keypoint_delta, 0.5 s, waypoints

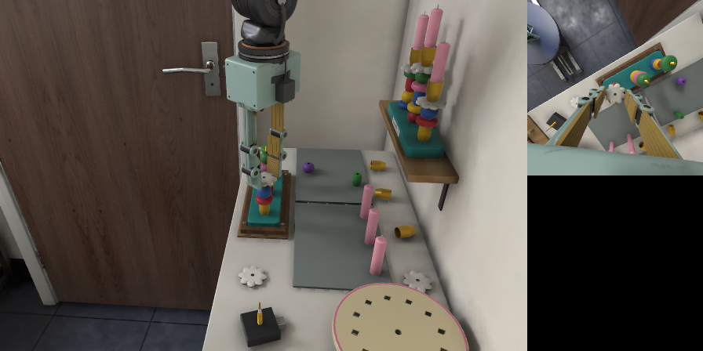R -2 460 731, 0 100 0, 67 0 74, 50. Base. Camera 599, 0 54 84, 100 1 0

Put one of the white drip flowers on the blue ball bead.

R500515500504499504496499496 B500500500
